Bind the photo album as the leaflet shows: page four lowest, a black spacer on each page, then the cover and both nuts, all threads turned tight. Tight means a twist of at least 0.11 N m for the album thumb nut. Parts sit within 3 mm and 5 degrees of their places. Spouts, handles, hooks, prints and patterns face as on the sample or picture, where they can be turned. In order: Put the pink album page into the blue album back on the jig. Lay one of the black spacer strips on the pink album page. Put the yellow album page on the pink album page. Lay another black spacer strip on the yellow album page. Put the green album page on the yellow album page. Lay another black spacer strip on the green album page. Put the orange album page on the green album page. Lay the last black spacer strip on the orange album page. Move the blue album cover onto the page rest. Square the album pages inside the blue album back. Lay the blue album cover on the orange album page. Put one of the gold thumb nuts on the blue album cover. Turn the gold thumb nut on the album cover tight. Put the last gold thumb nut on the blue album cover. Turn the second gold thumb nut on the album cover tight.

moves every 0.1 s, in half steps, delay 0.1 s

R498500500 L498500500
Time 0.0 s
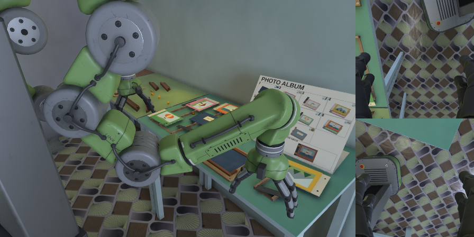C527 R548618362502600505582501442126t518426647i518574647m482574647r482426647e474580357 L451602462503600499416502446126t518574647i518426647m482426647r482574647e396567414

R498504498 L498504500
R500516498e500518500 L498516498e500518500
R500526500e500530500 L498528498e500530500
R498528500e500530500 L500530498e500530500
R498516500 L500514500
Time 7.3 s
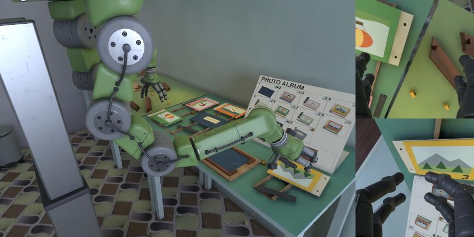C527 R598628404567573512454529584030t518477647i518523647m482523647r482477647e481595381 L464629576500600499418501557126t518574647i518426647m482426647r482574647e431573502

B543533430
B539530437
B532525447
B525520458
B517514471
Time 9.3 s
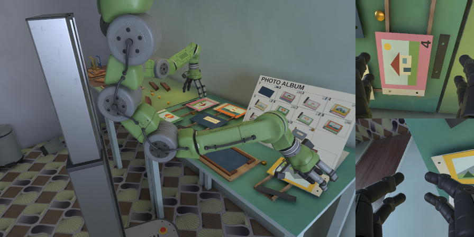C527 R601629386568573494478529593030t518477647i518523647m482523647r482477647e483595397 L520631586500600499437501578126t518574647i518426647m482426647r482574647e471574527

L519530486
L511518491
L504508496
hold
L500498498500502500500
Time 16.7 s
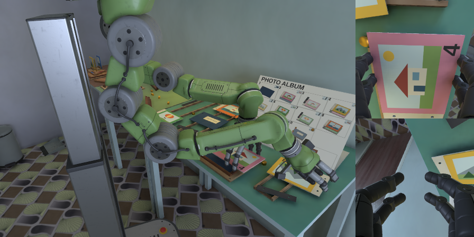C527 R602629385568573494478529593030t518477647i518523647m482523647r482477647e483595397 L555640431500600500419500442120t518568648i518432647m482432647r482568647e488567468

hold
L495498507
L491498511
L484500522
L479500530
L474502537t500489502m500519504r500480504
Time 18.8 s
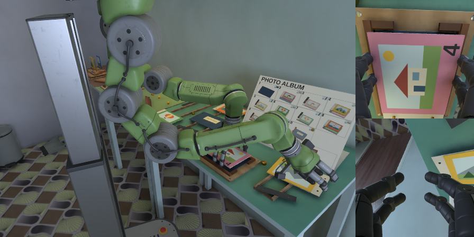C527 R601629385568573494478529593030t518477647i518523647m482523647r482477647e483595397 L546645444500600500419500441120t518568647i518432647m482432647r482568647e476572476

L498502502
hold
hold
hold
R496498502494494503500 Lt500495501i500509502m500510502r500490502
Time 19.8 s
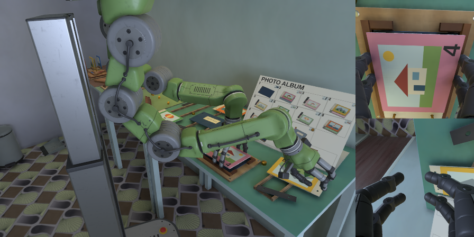C527 R599630386560579495453541578030t518477647i518523647m482523647r482477647e485594396 L546646444500600500419500442125t518570647i518430647m482430647r482570647e476573476

R477506506455422535500e520482498 L499458512502494496500t500492501i500510502m500510502r500490502e491488507
R477506506457418535500 L499446528501484494500t500487502i500518504m500518504r500482504
R475510509462416536500 L504444560503464486500t500498499i500501499m500501499r500499499
R475508509468414536500 L509452590504446477500t500497499i500501498m500501498r500499498
R475508509471410533500 L511464607501436472500t500496498i500502497m500502497r500497497
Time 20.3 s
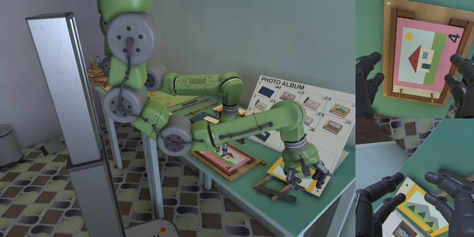C527 R593633387537593497408537510030t518477647i518523647m482523647r482477647e493589396 L547634453508600502431507428107t518562648i518439649m482440649r482560649e472571480

R477510508477408533500 L512470613499434470500t500492499i500507498m500507498r500493498e444530538
R477512508483408532500 L512476613495434468500t500491499i500509499m500509499r500490499
R477512508487410531500 L514480613492432467500t500491500i500511500m500511500r500489500
R481512506491420527500 L516484615488432465500t500493500i500512500m500512500r500488500
R483512506496434523500 L514490615486434465500t500494500i500512500m500512500r500487500
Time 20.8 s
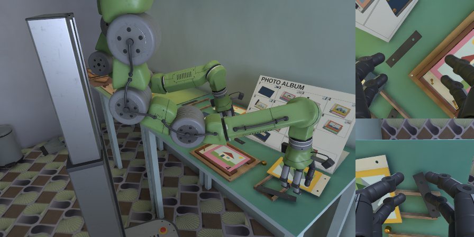C527 R586636389510599500425507434030t518477647i518523647m482523647r482477647e502582395 L551627482532594509486514402085t518551646i518450647m482450647r482549646e457577489

R486506503499454514500 L514492615482436464500t500495500i500512500m500512500r500488500
R492502503501470508500 L514496615478438462500t500494500i500512500m500512500r500488500
R494500501500486504500 L514500615476440460500t500493500i500512500m500512500r500488500
L512504611474442461500t500492500i500512500m500512500r500488500
Re504480502 L510504599476450464500t500489500i500511500m500511500r500490500
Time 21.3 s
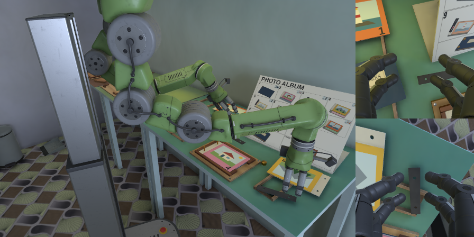C527 R584638390500600500449500414030t518477647i518523647m482523647r482477647e507579395 L556626515556581517546487412055t518540646i518469647m482469647r482530647e445585492

R498500500500500500500e502484500 L510504581479460470500t500488500i500505500m500505500r500495500
Re502488500 L508504557484474478500t500488500i500505500m500504500r500496500
L504504536490484485500t500499499i500504499m500503499r500497499
R498498500 L500500516t500496498i500512497m500511497r500489497
L498500504500496498500t500496500i500501500m500501500r500499500
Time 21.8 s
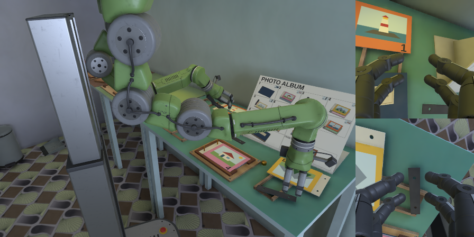C527 R584638390500600500449500414030t518477647i518523647m482523647r482477647e507576395 L558627528565573520560467427036t518529646i518477646m482477646r482523646e444588492

Lt500496500i500503499m500503499r500498499
L498500500500500500500t500493499i500507498m500507498r500494498
L498498500t500499501i500497501m500497501r500503501
Lt500498500i500501500m500501500r500499500
Lt500501501i500493502m500493502r500506502
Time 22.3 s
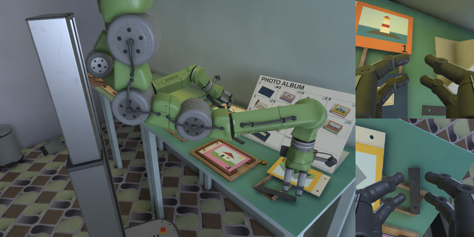C527 R584638390500600500449500414030t518477647i518523647m482523647r482477647e507576395 L558627528565573521560467427024t518522646i518483645m482482645r482518645e444588492

Lm500496501r500504501
R498498502 L498500498
hold
L498500498
hold
hold
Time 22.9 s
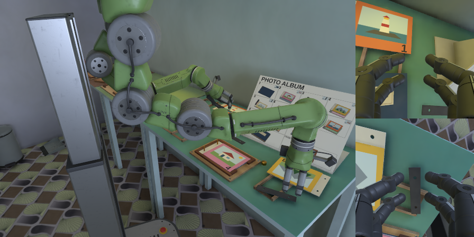C527 R584638390500600500449500414030t518477647i518523647m482523647r482477647e507576395 L558627528565573521560467427029t518523646i518478646m482477646r482523646e444588492

hold
R498504500t500502499i500497499m500497499r500503499
R498514500t500506499i500492498m500492498r500508498
R498526500t500501500i500498500m500498500r500502500
R498536500t500504499i500495499m500495499r500505499
R498536500498500500500t500499501i500502501m500502501r500498501
R498528500t500502501i500499501m500499501r500501501
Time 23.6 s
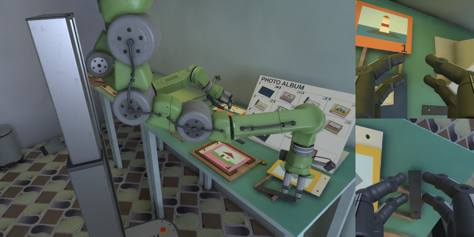C527 R584643390500600500449500414022t518480646i518519646m482519646r482481646e507578395 L558627528565573521560467427029t518523646i518478646m482477646r482523646e444588492

R498520500t500503501i500497501m500497501r500503501
R498514498t500505500 L498498500
Rt500506500i500494500m500494500r500506500
R498500500t500503499i500496499m500496499r500504499
Rt500506498i500491497m500491497r500509497
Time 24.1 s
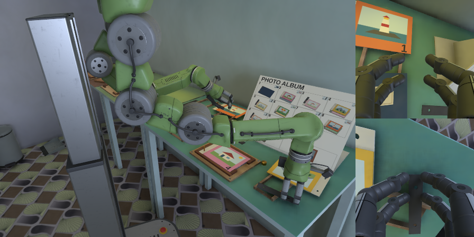C527 R584648390500600500449499414013t518486647i518515647m482515647r482485647e507580395 L558627528565573521560467427029t518523646i518478646m482477646r482523646e444588492

Rt500507497i500490496m500489496r500510496
Rt500507498i500490497m500488496r500511496
Rt500505498i500493497m500487495r500512495
Rt500496502i500506503m500498500r500501500
R498496500
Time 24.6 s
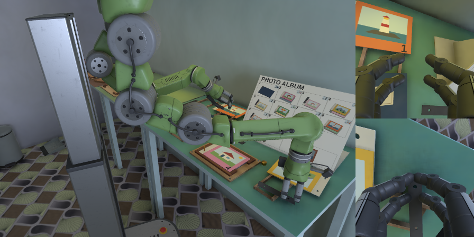C527 R584648390500600500449500414000t518493645i518506644m482514647r482487646e507580395 L558627528565573521560467427029t518523646i518478646m482477646r482523646e444588492

R498490500t500493501i500509502m500501499r500499500
R498482500t500490501i500511501m500507499r500492500
R498476500t500489500i500512500m500512499r500488500
R496478500m500509500r500491500
R498484500i500505500r500496500
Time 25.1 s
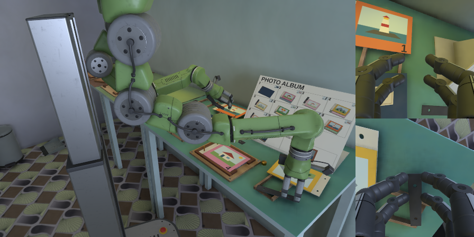C527 R584645390500600500449500414021t518481647i518518647m482518646r482481647e507579395 L558627528565573521560467427029t518523646i518478646m482477646r482523646e444588492

hold
R498496500
hold
hold
R498504500t500502500i500498500m500498500r500503500
R498510500i500497499m500497500r500504499
